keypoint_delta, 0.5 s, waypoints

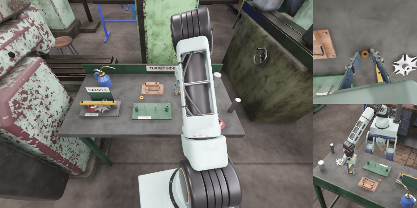R 158 648 627, 0 100 0, 98 0 18, 40. Base. Camera 677, 0 78 62, 100 0 0

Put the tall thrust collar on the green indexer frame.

R500500500526500505475500496 B500500500
